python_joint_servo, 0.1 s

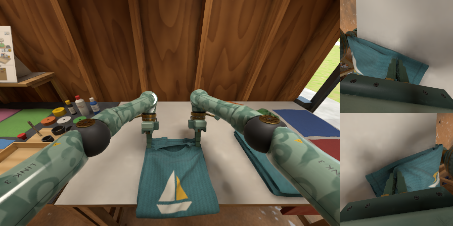R joints 93 4 -97 31 153 -131 -15, 567 -131 865, -46 1 -89, -89 0 46, 7. L joints 91 -3 -93 24 150 -133 -13, 562 97 860, -47 1 -88, 88 0 -47, 5. Torso joints 267. Base. Head 0 35. Camera 184 0 1318, 81 0 -58, 0 -100 0
right.servo_j([1.628, 0.077, -1.700, 0.549, 2.676, -2.279, -0.258])
right.gripper.move(0.007)
left.servo_j([1.594, -0.045, -1.627, 0.419, 2.623, -2.327, -0.230])
left.gripper.move(0.005)
torso.move(0.267)
base.move(0.000, 0.000, 0.000)
head.move(-0.001, 0.619)

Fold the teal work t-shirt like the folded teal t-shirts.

right.servo_j([1.629, 0.084, -1.700, 0.560, 2.675, -2.276, -0.256])
right.gripper.move(0.008)
left.servo_j([1.594, -0.056, -1.627, 0.397, 2.622, -2.332, -0.237])
left.gripper.move(0.000)
